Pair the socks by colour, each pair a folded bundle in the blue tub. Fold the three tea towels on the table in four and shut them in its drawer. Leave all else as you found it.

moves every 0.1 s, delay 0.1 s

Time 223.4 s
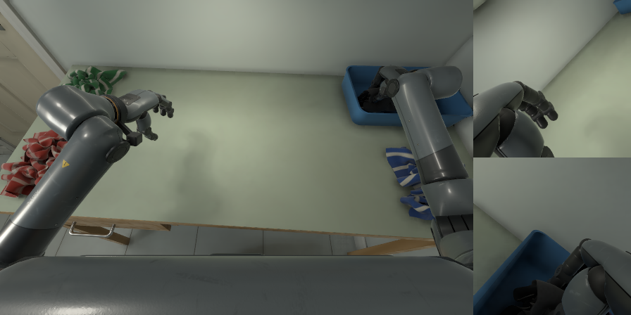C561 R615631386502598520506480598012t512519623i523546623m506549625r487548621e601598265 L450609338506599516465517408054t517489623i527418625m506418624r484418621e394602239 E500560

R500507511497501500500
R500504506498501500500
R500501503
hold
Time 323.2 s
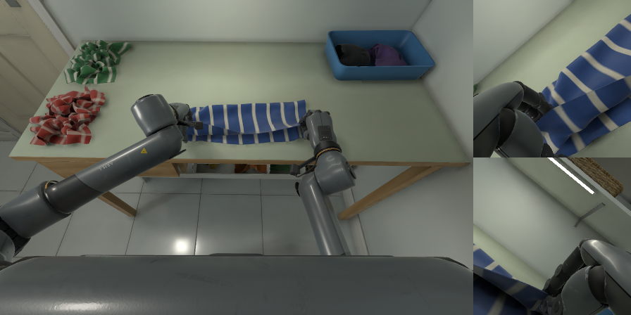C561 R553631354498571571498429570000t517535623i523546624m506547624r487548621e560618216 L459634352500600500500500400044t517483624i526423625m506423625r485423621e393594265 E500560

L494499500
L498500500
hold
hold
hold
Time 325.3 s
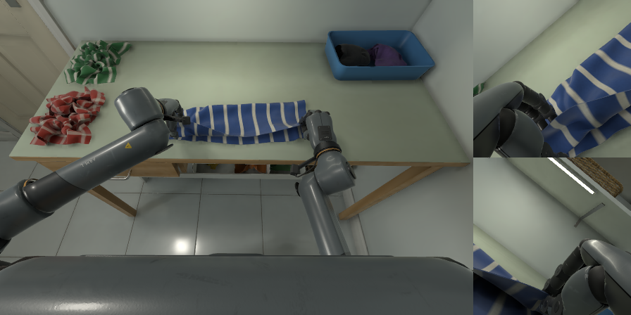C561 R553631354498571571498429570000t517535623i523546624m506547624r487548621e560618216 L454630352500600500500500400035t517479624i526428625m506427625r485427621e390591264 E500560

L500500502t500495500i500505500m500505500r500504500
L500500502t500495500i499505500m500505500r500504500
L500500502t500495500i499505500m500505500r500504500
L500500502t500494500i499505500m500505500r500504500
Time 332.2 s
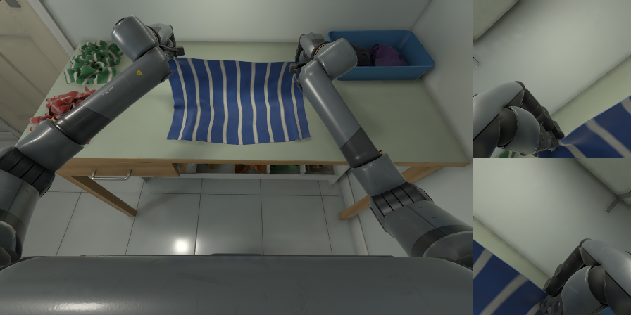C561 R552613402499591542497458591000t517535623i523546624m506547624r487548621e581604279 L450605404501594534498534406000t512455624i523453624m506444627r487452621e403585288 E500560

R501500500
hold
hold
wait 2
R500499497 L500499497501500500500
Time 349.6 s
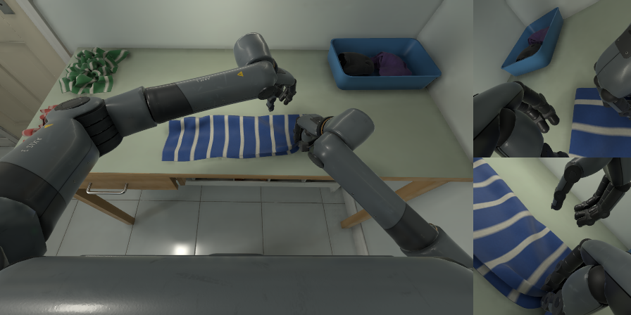C561 R550639342500600501479499598000t517540623i524553625m506556625r487548621e600605241 L532621368500600500420501440037t517480624i526426625m506426625r485426621e434575309 E500560

R500496496509500502500
R500492496513500503500
R500490495515500504500
R500491495515500504500e496500470
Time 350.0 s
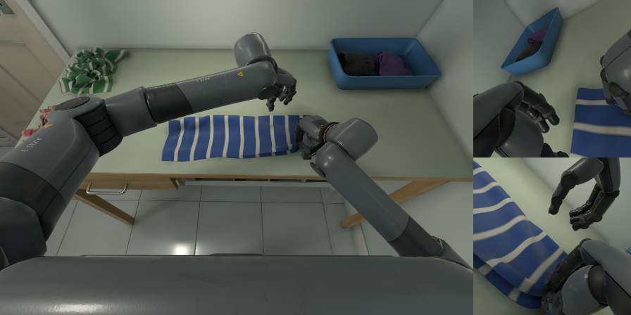C561 R550636341497599515479485597000t517540623i524553625m506556625r487548621e599606231 L532621368500600500420500440037t517480624i526426625m506426625r485426621e434575308 E500560

R500491496515500503500e493501471
R500491496515500503500e489502471
R500492496515500504500e484503470
R500492496514500504500e482504472
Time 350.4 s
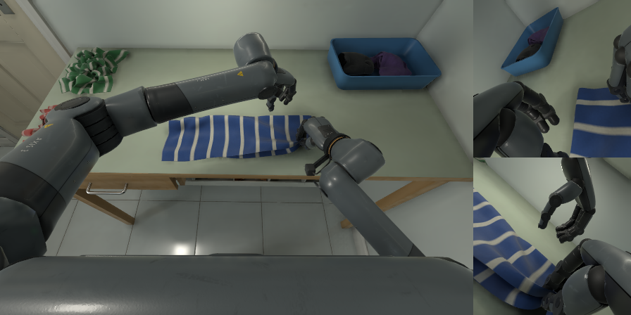C561 R550632339492593536480463591000t515541622i524553625m506556626r487548621e595606218 L532621368500600500420500440037t517480624i526426625m506426625r485426621e434575308 E500560

R500494497511500502500t505525488e485503479
R500497498507500501500e490502487
R500499499
hold
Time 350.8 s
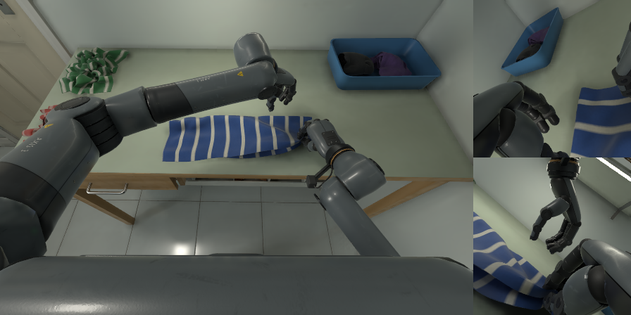C561 R550630339489587549481450585000t515542622i524553625m506556626r487548621e591607212 L532621368500600500420500440037t517480624i526426625m506426625r485426621e434575309 E500560

hold
hold
hold
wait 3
R500500500501500500500 L504501500500502500500
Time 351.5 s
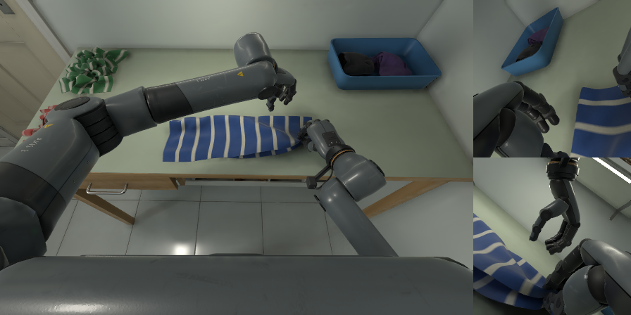C561 R550630339489587549481450585000t515542622i524553625m506556626r487548621e591607212 L532621368500600500420500440037t517480624i526426625m506426625r485426621e434575309 E500560

R500501499502500501500 L509502499500505500500
R500502499504501501500 L517504498500510500500
R500503498505501501500 L523506497500514500500
R500503498505500501500 L526507497500516500500
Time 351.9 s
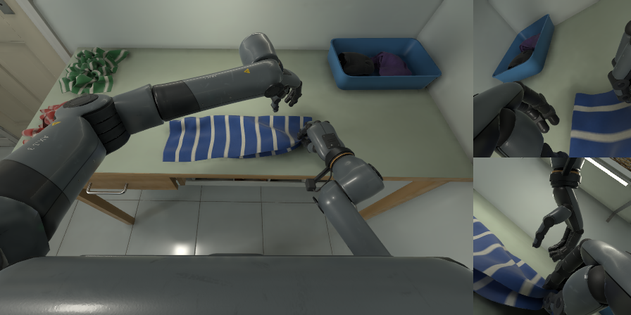C561 R549631338489584553483446582000t515542622i524553625m506556626r487548621e586608209 L539623367500600500413500451037t517480624i526426625m506426625r485426621e441574310 E500560

R501503498505500501500 L527507497500516500500
R501504498505500502500 L528507497500516500500e532491503
R500503498506500502500 L527506497500516500500
R500503498506500501500 L527506498500516499500
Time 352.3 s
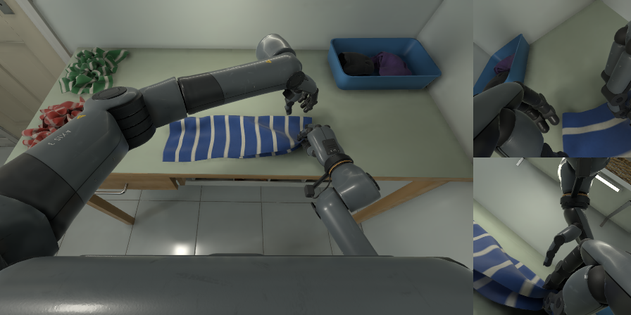C561 R550632338487578561484438577000t515542622i524553625m506556626r487548621e581609205 L552627366500600500403500477037t517480624i526426625m506426625r485426621e454571310 E500560

R500503498505500501500 L525506498500516499500
R500503498503500501500 L519505498501512500500
R500502499502500501500 L512502498501507500500
R500500500 L505501499
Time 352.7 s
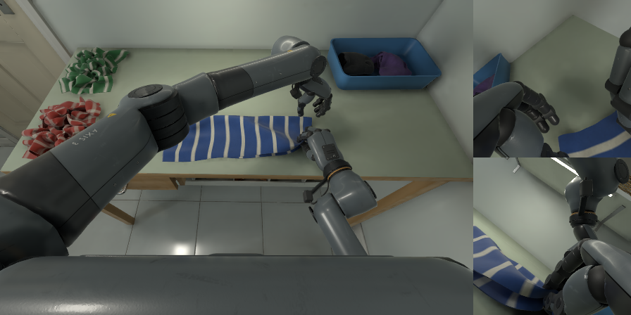C561 R549633337486576564484435574000t514542622i524553625m506556626r487548621e576610203 L559629365500600500400500492037t517480624i526426625m506426625r485426621e468568308 E500560

hold
Ri499482492
hold
hold
L500502500
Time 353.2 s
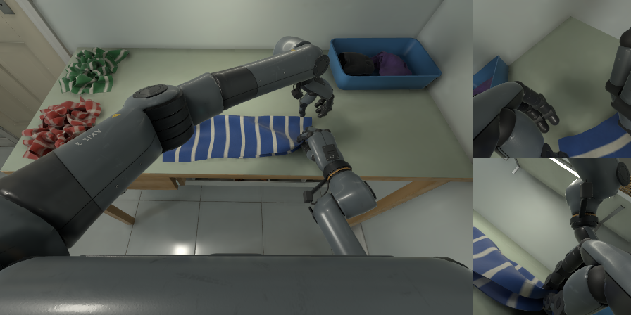C561 R550633337486575564485434574000t514542622i524553625m506556626r487548621e576610203 L559629365500600500400500492037t517480624i526426625m506426625r485426621e469568308 E500560

L500505500e503497501
L501510499e504495501
L501514499e506496500
L501515499e508498499
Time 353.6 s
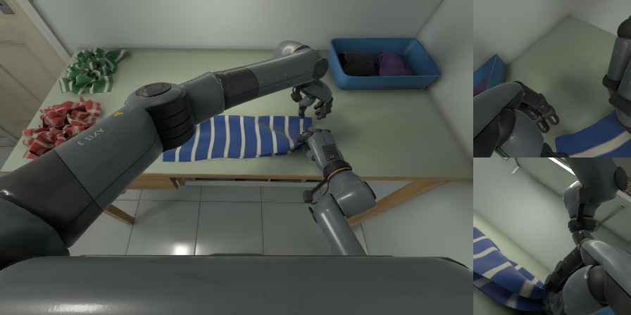C561 R550633337486575564485434574000t514542622i524553625m506556626r487548621e576610203 L560634365500600500400500493037t517480624i526426625m506426625r485426621e471567307 E500560

L501514500e509498497
L500511500e508499498
L500507499e504499499
L500503500
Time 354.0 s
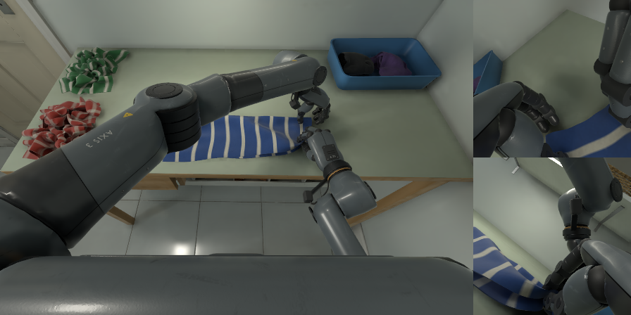C561 R550633337486575564485434574000t514542622i524552625m506556626r487548621e576610203 L560638364500600500400500492037t517480624i526426625m506426625r485426621e473566307 E500560

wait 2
Lt499501500
Lt499495500i500504500m500505500r500505500
Li500505500
Lm500505500r500505500
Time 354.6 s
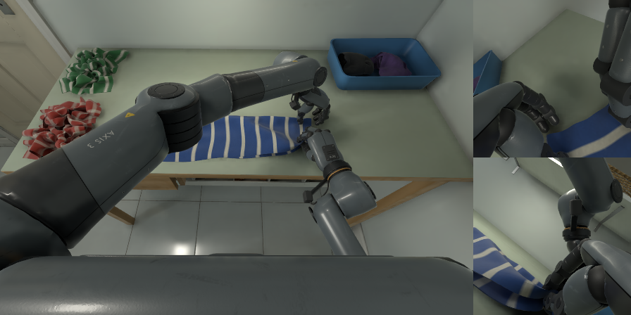C561 R550633337486575564485434574000t514542622i524552625m506556626r487548621e576610203 L560638364500600500400500492034t517479624i526428625m506429625r485429621e474566306 E500560

Lt500495500i500505500m500505500r500505500
Lt500495500i500505500m500505500r500505500
Lt500495500i500505500m500505500r500505500
Lt500494500i500505500m500505500r500505500
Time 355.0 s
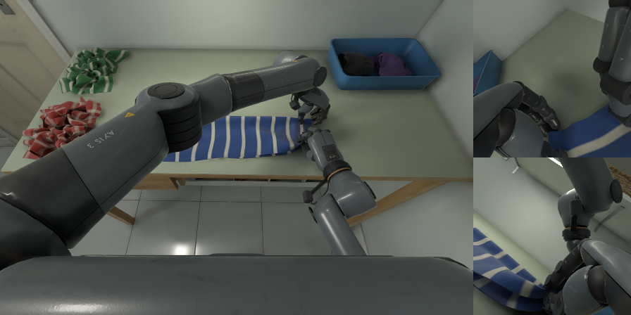C561 R550633337486575564485434574000t514542622i524552625m506556626r487548621e576610203 L560638365500600500400500492024t517475624i525434625m506435625r486435621e474566307 E500560

Lt500494500i500505500m500505500r500505500
Lt500493500i500505500m500506500r500505500
Lt500492499i500505500m500506500r500505500
Lt500491499i500505500m500506500r500505500
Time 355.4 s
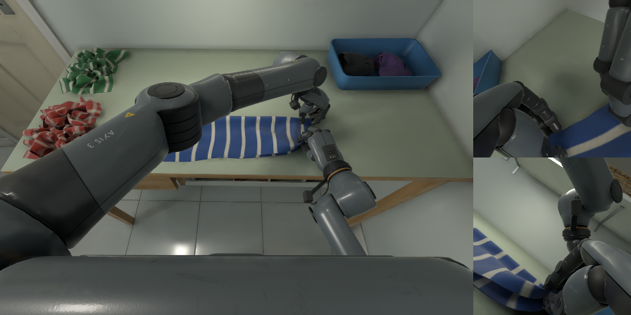C560 R550633337486575564485434574000t514542622i524552625m506556626r487548621e576610203 L560638365500600500400500492013t517471624i525441625m506442625r486442621e474566307 E500560

Lt500492499i499505500m500506500r500506500
Lt500497499i499506499m500506499r500506500
Li499506499m500507499r501506500
Li499506499m500507499r501506500
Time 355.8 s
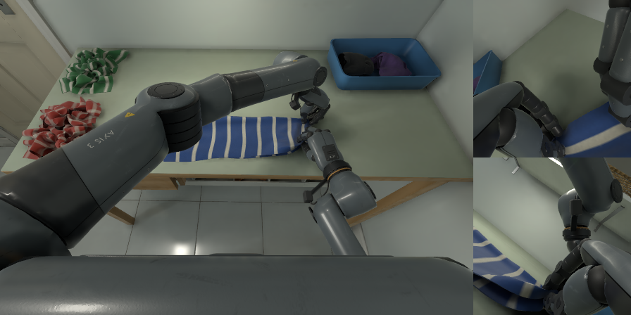C561 R550633337486575564485434574000t514542622i524552625m506556626r487548621e576610203 L560638365500600500400500492004t516467624i524446625m506447625r487448621e474566306 E500560

hold
Li500505499m500502499
Lt501489497i500504498m500504497
Lt503478493i499509496m500507496
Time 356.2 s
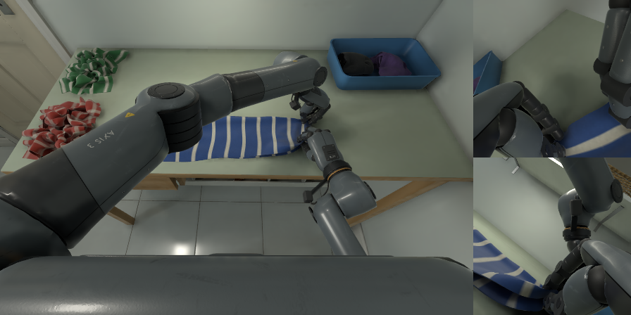C561 R550633337486575564485434574000t514542622i524552625m506556626r487548621e576610203 L560638364500600500400500493002t516469624i524450624m506450625r487453621e474566306 E500560

Lt504469488i499513493m500510495
hold
hold
Li499512494m500510495
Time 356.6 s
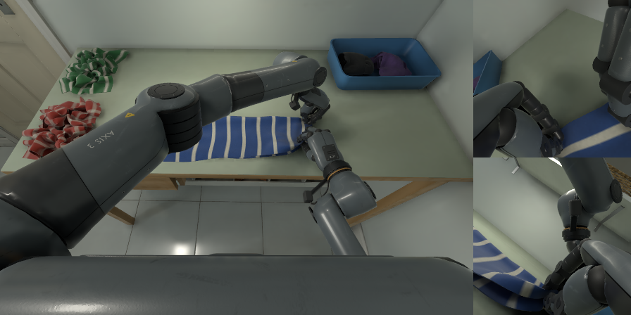C561 R550633337486575564485434574000t514542622i524552625m506556626r487548621e576610203 L560638364500600500400500492000t516461622i524453623m506451625r487453621e474566306 E500560

hold
Lt504476489
Li499513494
hold
L499499500t504478490i499511495m500508495r500498500e499496503
R500501500 L499495500500498500500t502494497i500496500m500495499r499489501e493492506
L499489501500496500500t501517502i502475503m500480502r498473501e488490508
R500502500 L499482500500492500500t500528502i503470502m500471501r498472501e482486511
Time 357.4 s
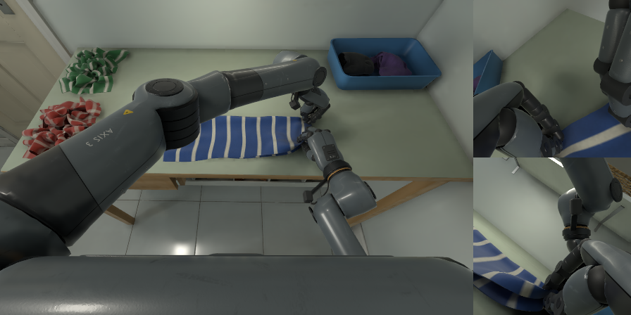C561 R550633337486575564485434574000t514542622i524552625m506556626r487548621e576610203 L560636364500600500400500490000t517460622i524449624m506447625r487447622e471563308 E500560

R500503500 L498480500500489500500t500529502i502477501m500476500r498476499
L497486500500487500500t500516500i501485499m500488498
R500502500 L497495500500485501500m500494499
L497498501499484501500
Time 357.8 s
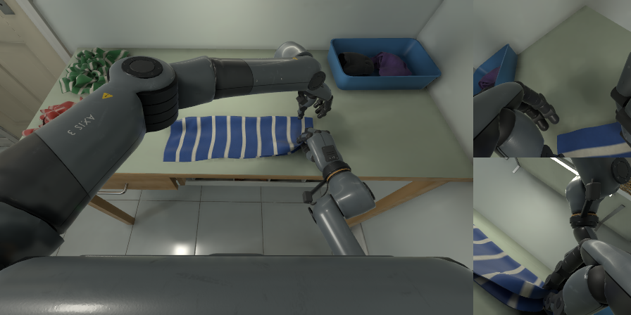C561 R550634337486575564485434574000t514542622i524552625m506556626r487548621e575610203 L559630365500600500404500474050t517488624i526421625m506421625r484419621e464557312 E500560

R500502500 L497499500499484500500
L497498501500484500500
R499501500 L496499500500484500500e496491503
R500501500 L496499501500484500500e497491502
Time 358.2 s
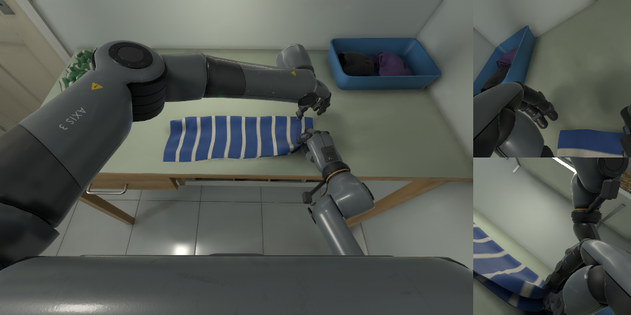C561 R550635337486576564485434574000t514542622i524552625m506556626r487548621e575610203 L558629365499600499413499451054t517489624i527418625m506418625r484418621e461553314 E500560

R500501500 L496499500500484501500e497496501
R500501500 L495499500500484501500e497499501
R500501500 L494500500500484500500e497500501
R500501500 L494500501499484500500
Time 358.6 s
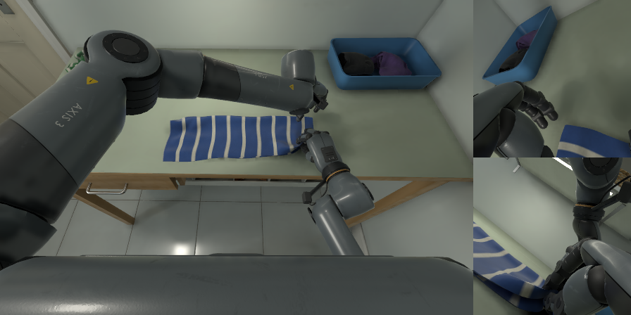C561 R550635337486575564485434574000t514542622i524552625m506556626r487548621e575610203 L556629365498600499427498432054t517489624i527418625m506418625r484418621e459552314 E500560

L495500500499486501500
L497500499500490501500
L498500499500494500500
L499500500
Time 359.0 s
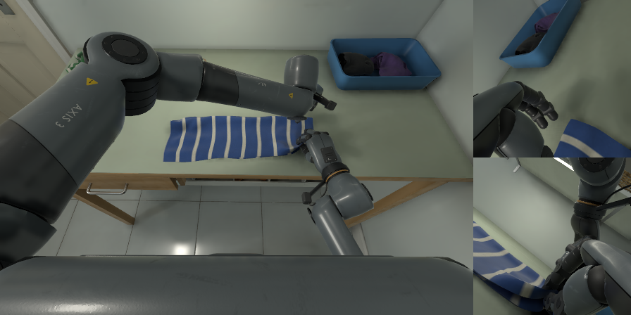C561 R550636337486575564485434574000t514542622i524552625m506556626r487548621e575610203 L554629365498600498441497420054t517489624i527418625m506418625r484418621e459553314 E500560

hold
hold
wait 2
L500502500
L500505500
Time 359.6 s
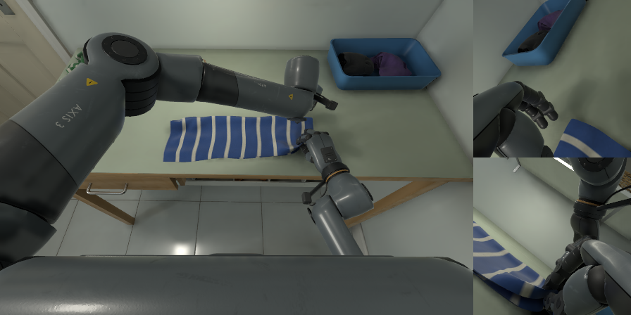C561 R550636337486575564485434574000t514542622i524552625m506556626r487548621e575610203 L554629365499600497441497419054t517489624i527418625m506418625r484418621e459553314 E500560

L501510500
L502514500
L503516500
L503515500
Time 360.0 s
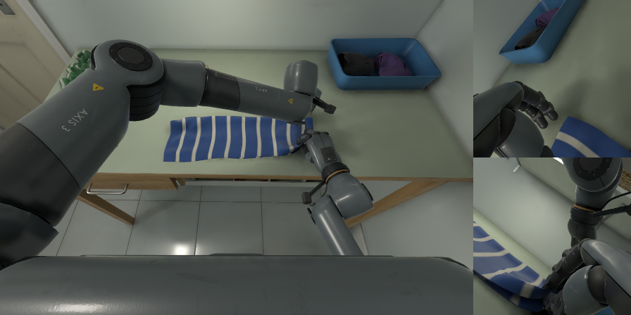C561 R550636337486576564485434574000t514542622i524552625m506556626r487548621e575610203 L555635365498600497441497419054t517489624i527418625m506418625r484418621e461557313 E500560

L502511500
L501507500
hold
Lm500499500
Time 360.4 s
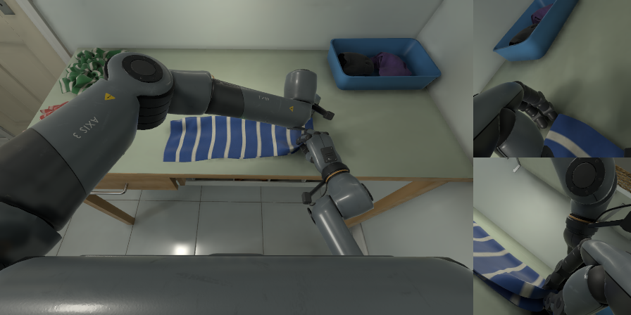C560 R550636337486575564485434574000t514542622i524552625m506556626r487548621e575610203 L556638365499600498441497419054t517489624i527418625m506419625r484418621e463559313 E500560

hold
hold
Lt500496500i500503500m500503500r500503500
Lt500495500i500505500m500505500r500505500
Lt500495500
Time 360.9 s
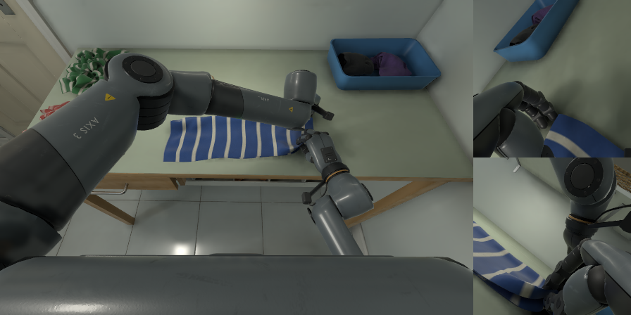C561 R550636337486575564485434574000t514542622i524552625m506556626r487548621e575610203 L556638365499600498441498419050t517486624i527419625m506421625r484420621e463559312 E500560

Lt500496500m500505500r500505500
Lt500496500i500505500m500505500r500505500
Lt500496500m500505500r500506500
Lt500496500i500505500m500505500r501506500
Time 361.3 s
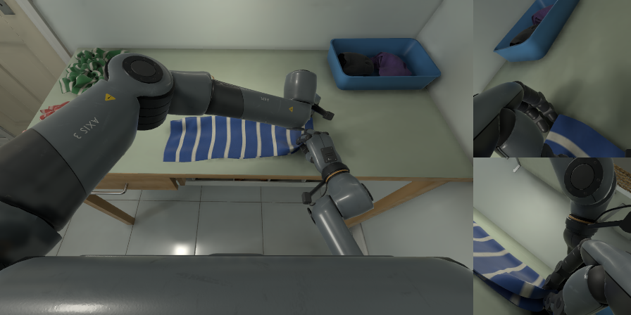C561 R550636337486575564485434574000t514542622i524552625m506556626r487548621e575610203 L556638365499600498441498419041t517481624i527420625m506427625r485426621e463559312 E500560

Lt500496500i500505500m500505500r501506500
Lt500496500i499506500m500505500r501506500
Lt500496500m500505500r501506500
Lt500496500i499506500m500505500r501506500
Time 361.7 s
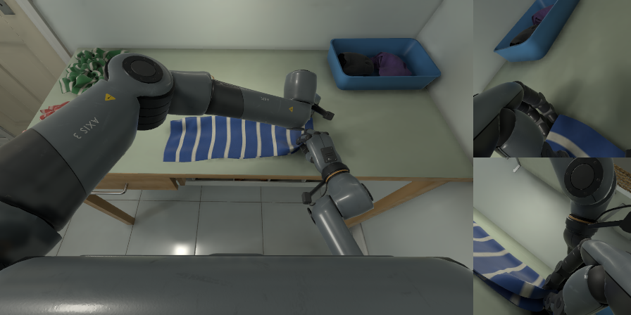C561 R550636337486575564485434574000t514542622i524552625m506556626r487548621e575610203 L556638365499600498441498419033t517477624i526422625m506433625r486434621e463559312 E500560

Lt500495500i499507499m500505500r501506500
Lt500495500m500505500r501506500
Lt500495500i499507499m500505500r501506499
Lt500495500i499505500m500505500r501506499
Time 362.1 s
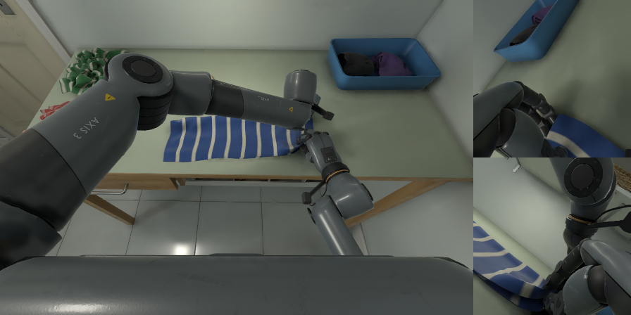C561 R550636337486575564485434574000t514542622i524552625m506556626r487548621e575610203 L555638365499600498441498419021t517471624i526428625m506440625r486442621e463559312 E500560

Lt500495500i500505500m500505500r501506500
Lt500494500i499505500m500505500
Lt500494500i499507500m500506500r500505500
Lt500494500m500506500r501506500
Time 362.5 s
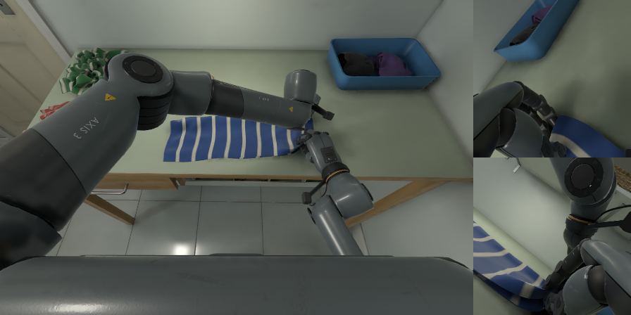C561 R550636337486575564485434574000t514542622i524552625m506556626r487548621e575610203 L556638365499600498441498419012t517466624i526430625m506446625r487448621e463559312 E500560

Lt500493499i499508499m500506499
Lt500493499i499509499m500506499
Lt500493499i499507499m500503499
Lt500493499i500505500m500502499
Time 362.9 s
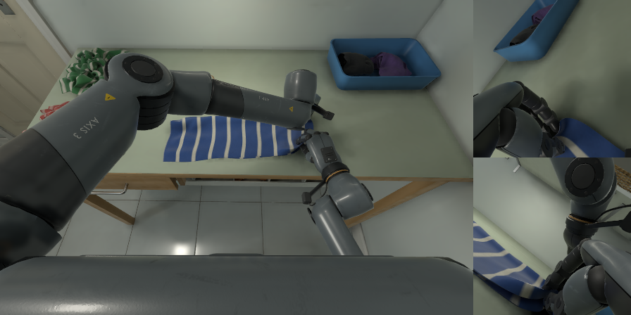C561 R550636337486575564485434574000t514542622i524552625m506556626r487548621e575610203 L555638365499600498441497419001t517462624i525439625m506449625r487452621e463559312 E500560

Lt500496500i500505500
Lt500499499i500505500
Li499506500
Li499506500
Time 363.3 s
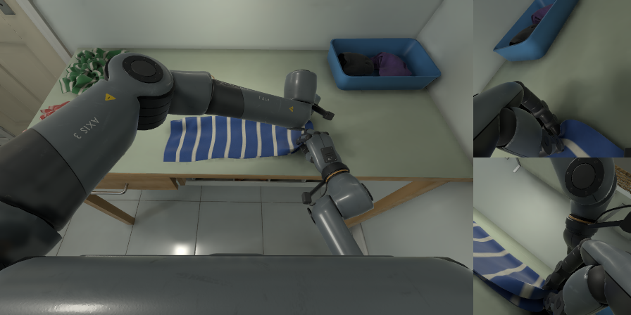C561 R550636337486575564485434574000t514542622i524552625m506556626r487548621e575610203 L555638365499600498441497419000t517461624i524444625m506449625r487452621e463559312 E500560

Li499507499
hold
Lt501487496i499508497m500504498
Lt503477491i499513494m500507496
Lt504470486i499517492m500509495
hold
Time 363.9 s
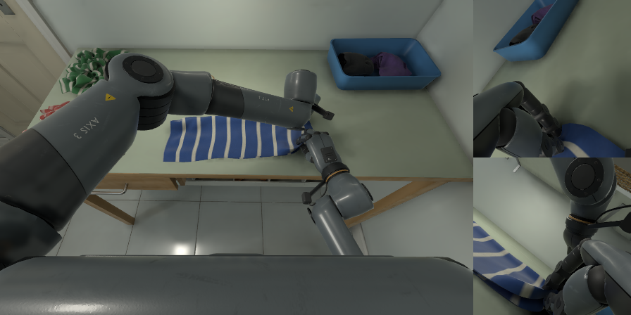C561 R550636337486575564485434574000t514542622i524552625m506556626r487548621e575610203 L555638365499600498441497419000t517461624i524447625m506450625r487452621e463559312 E500560

L499501500
hold
hold
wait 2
R499497500501498498500 L499495500500502501500
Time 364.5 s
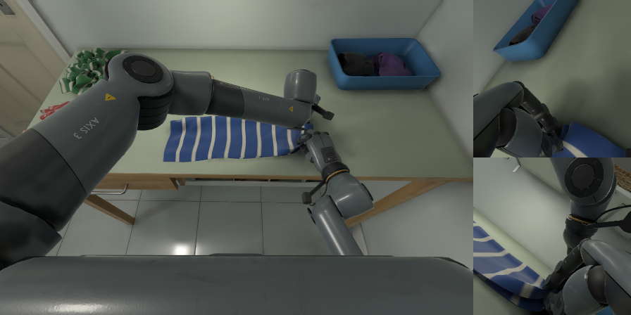C561 R550636337486575564485434574000t514542622i524552625m506556626r487548621e575610203 L555638365499600498441497419000t517460623i524447625m506450625r487452621e463559312 E500560

R498493499502497496500 L497489500500505501500
R497487499503494493500 L496478501500509500500e491481506
R496482500504491491500 L494471501500512500500
R494480500505490490500 L491471501500513500500
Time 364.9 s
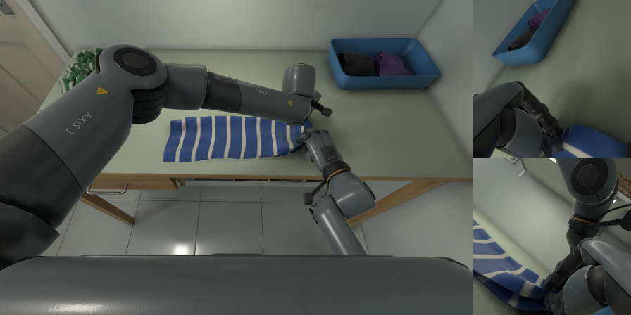C561 R549631337487574566474434570000t514542622i524552625m506556626r487548621e583608205 L554631365498600498434497425000t517460623i524447625m506450625r487452621e459552314 E500560

R493482500505490489500 L490475501500512499500
R490483500505490489500 L488478501500511499500
R488484499504490489500 L486481501500511499500
R487485499504490489500 L484483500500511499500
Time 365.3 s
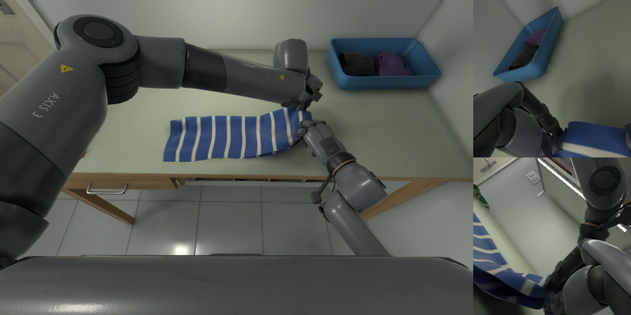C561 R545624337489571569454435560000t514542622i524552625m506556626r487548621e596603210 L549621366498600499421498438000t517460623i524447625m506450625r487452621e450546316 E500560

R486486499504490489500 L483485500500511499500
R484486500504490489500e515493511 L482486500500510499500e482488500
R483487500504490489500e526484525 L482487500500510499500
R483488499503490488500e534476533 L481488500500510499500
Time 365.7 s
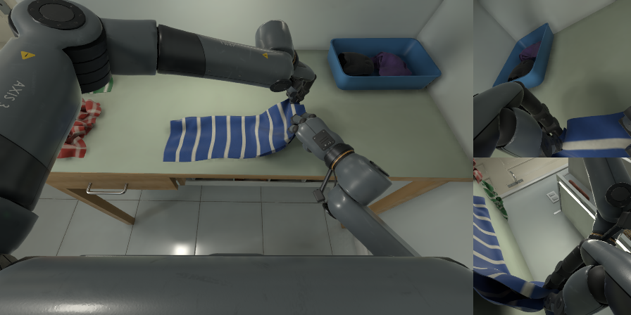C560 R538616338491568572433442546000t514542622i524552625m506556626r487548621e606597218 L541613366501600501412501453000t516459623i524447625m506450625r487452621e442541316 E500560

R485490499502490488500e530475534 L481489500500509499500
R484489500502490488500 L481489500500508499500
R482489499501490488500 L480490499500508498500
R481490499501490488500 L479489499500509498500
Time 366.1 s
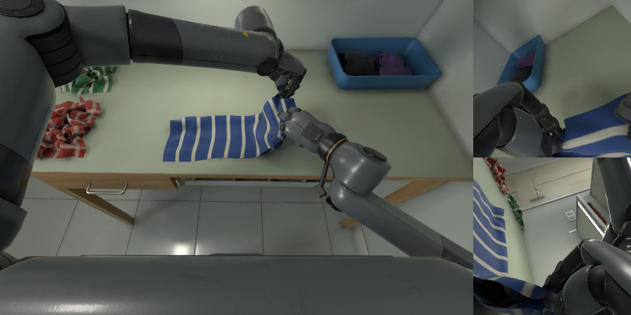C561 R532612338493568573419453535000t514542622i524552625m506556626r487548621e617586233 L534609366502600501407503464000t516459623i524447625m506450625r487452621e433540315 E500560

R481490499501490488500 L478490500499509498500
R481490499501491488500 L478491500499508499500
R481491499501491488500 L477492500500508499500e481500494
R480492499501490488500 L477492499500508498500e483500495
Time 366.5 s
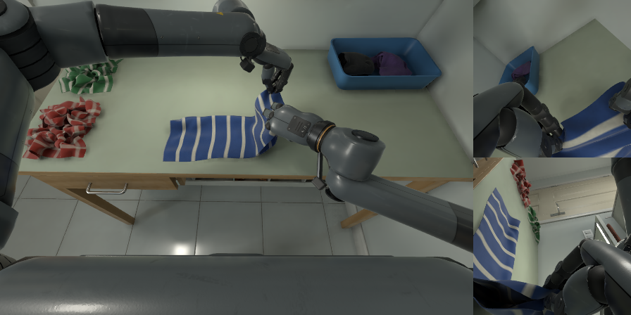C561 R523608337495568573408469522000t514542622i524552625m506556626r487548621e622575250 L524605366505600501403505476000t516459623i524447625m506450625r487452621e424540313 E500560

R480492499501490488500 L476493499500508498500
R479492498501491488500 L475494499500508498500
R479493498501491488500 L476495500500508498500
R483496498501493491500 L482496500500506499500
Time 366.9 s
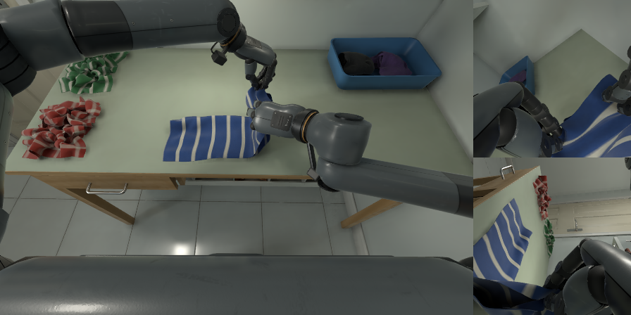C561 R514605337497567574401486508000t514542622i524552625m506556626r487548621e620567266 L514602366509600501401509488000t516459623i524447625m506450625r487452621e416542310 E500560

R490498499500495495500 L488498500500504500500
R496499499
R500499499500499499500 L499500500
hold
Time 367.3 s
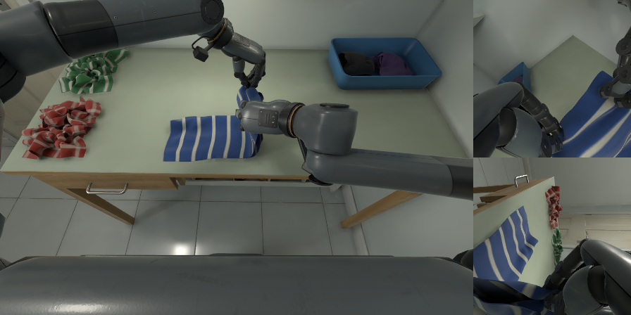C561 R511604337497567574400493502000t513542622i524552625m506556626r487548621e619566270 L510601366509600501401509493000t516459623i524447625m506450625r487452621e414543309 E500560

hold
hold
hold
hold
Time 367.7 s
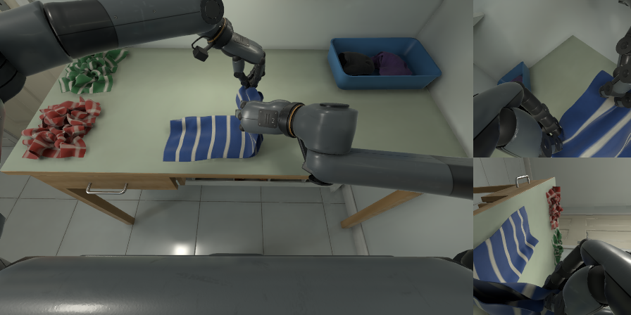C561 R511604337497567574400494502000t513542622i524552625m506556626r487548621e619566270 L509601366509600501401509493000t516459623i524447625m506450625r487452621e414543309 E500560

R497500500500499499500 L497500500500501500500
R493500500500497497500 L493500500500502499500
R488500499500494493500 L486500500500503498500
R483500499500491489500 L480500500500504498500
R481500499500489488500 L478501499500505498500e488502494
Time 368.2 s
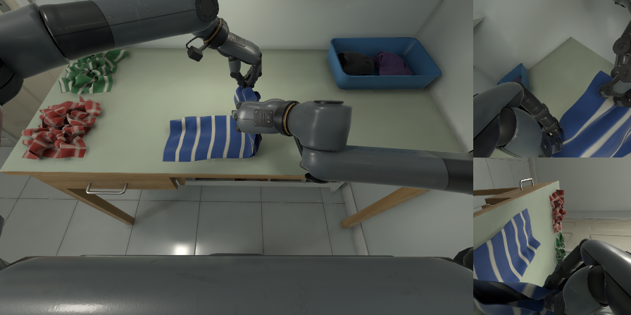C561 R507604337497567574400501495000t513542622i524552625m506556626r487548621e615564278 L505601366511599501401511496000t516459623i524447625m506450625r487452621e410545307 E500560

R481501499500489488500 L478502500500505498500
R482502498500490488500 L479502499499506498500
R482502498500490488500e481485527 L479502499499506498500
R481501499500489489500 L479502500500505498500
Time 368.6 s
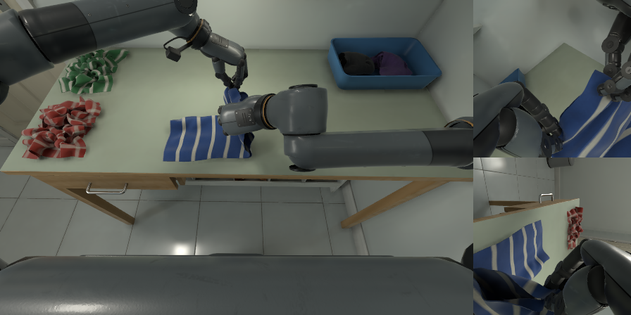C561 R499605337497567574404519479000t513542622i524552625m506556626r487548621e607558290 L496602365514599499401514504000t516459623i524447625m506450625r487452621e406546305 E500560

R480502499500489489500 L478503500500505498500
R481503498500490488500 L478503499500505497500
R481502498500490488500 L479503500500505497500
R481503498500489489500 L479504500499506497500
